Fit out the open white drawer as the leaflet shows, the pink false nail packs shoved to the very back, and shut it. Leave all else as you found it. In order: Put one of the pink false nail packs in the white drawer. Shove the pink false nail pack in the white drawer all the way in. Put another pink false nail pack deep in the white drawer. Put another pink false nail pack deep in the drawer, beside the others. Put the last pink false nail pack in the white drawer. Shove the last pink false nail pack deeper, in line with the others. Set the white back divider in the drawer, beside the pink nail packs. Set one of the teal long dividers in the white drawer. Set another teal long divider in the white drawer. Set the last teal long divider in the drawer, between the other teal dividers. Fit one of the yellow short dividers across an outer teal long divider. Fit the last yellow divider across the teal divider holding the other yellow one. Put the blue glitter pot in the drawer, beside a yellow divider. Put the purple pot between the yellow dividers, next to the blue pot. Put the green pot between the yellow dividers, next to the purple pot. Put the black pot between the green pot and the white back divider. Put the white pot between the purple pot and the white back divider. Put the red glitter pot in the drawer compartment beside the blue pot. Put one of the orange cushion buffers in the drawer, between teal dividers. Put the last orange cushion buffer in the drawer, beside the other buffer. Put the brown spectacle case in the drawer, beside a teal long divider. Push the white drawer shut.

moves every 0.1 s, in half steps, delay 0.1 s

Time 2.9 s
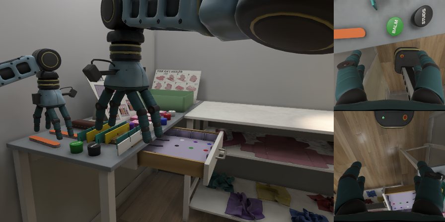C512 R477528355500600500415500553112t519434631i519566631m481566631r481434631e522480294 L406549412500600500585500447112t519566631i519434631m481434631r481566631e356514357

B534449553
B535448555
B536446557
B537444559
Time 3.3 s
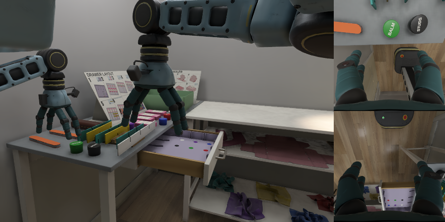C512 R491528366500600500408500538112t519434631i519566631m481566631r481434631e544480312 L411549411500600500592500461112t519566631i519434631m481434631r481566631e370514349

B538442560
R502500498 B539441561
B540440562
B540439564
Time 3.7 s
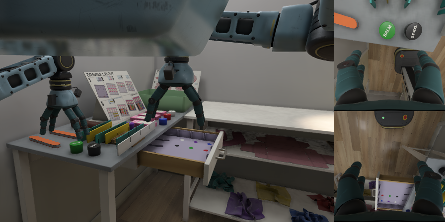C512 R503528381500600500402500521112t519434631i519566631m481566631r481434631e565480337 L416549410500600500598500479112t519566631i519434631m481434631r481566631e388514342

B541439565
B542438566
B543437566
B543436567
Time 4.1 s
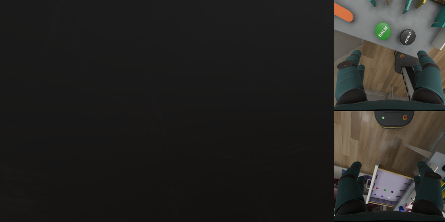C512 R513528399500600500400500501112t519434631i519566631m481566631r481434631e582480368 L422549410500600500600500499112t519566631i519434631m481434631r481566631e407514338

B543436567
B542437567
B542437566
B543437566
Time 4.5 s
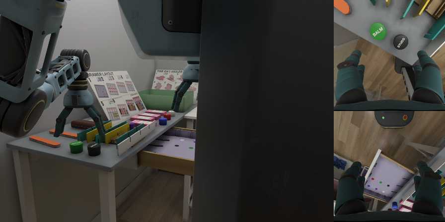C512 R519528419500600500402500481112t519434631i519566631m481566631r481434631e593480403 L428549412500600500598500519112t519566631i519434631m481434631r481566631e428514338

B543437566
B542438566
B541438565
B540439564
